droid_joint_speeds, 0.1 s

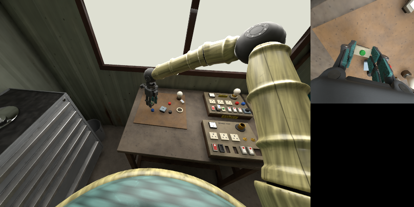R joints 113 4 52 91 116 56 15, 732 146 90, 1 1 -100, 83 -56 1, 44. Torso joints 640. Base. Camera 130 14 691, 70 12 -71, 17 -99 0

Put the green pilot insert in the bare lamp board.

[0.19, 0.44, -0.12, 0.64, -0.24, -0.12, -0.16, 0.71, 0.000, 0.000, 0.000, 0.00]
